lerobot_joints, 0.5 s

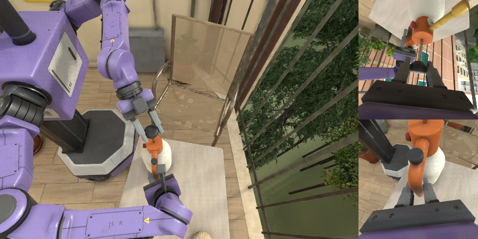R joints 119 70 48 77 105 117 -151, 460 -387 730, -27 65 -71, 92 38 0, 26. L joints 119 -13 83 72 -68 -55 49, 459 -303 879, 38 -60 -71, 84 53 0, 40. Torso joints 481. Camera 517 -534 1356, 4 50 -86, 100 -4 3
{"right_j1.pos": 119.1, "right_j2.pos": 69.6, "right_j3.pos": 48.3, "right_j4.pos": 77.4, "right_j5.pos": 105.2, "right_j6.pos": 117.2, "right_j7.pos": -151.3, "right_grip.pos": 28, "left_j1.pos": 119.4, "left_j2.pos": -13.4, "left_j3.pos": 83.2, "left_j4.pos": 71.6, "left_j5.pos": -67.8, "left_j6.pos": -54.9, "left_j7.pos": 49.4, "left_grip.pos": 43, "t1.pos": 481.2}

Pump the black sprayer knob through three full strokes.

{"right_j1.pos": 119.1, "right_j2.pos": 69.6, "right_j3.pos": 48.3, "right_j4.pos": 77.4, "right_j5.pos": 105.3, "right_j6.pos": 117.2, "right_j7.pos": -151.4, "right_grip.pos": 0, "left_j1.pos": 117.0, "left_j2.pos": -13.8, "left_j3.pos": 78.9, "left_j4.pos": 74.4, "left_j5.pos": -73.3, "left_j6.pos": -49.8, "left_j7.pos": 52.2, "left_grip.pos": 1, "t1.pos": 480.7}
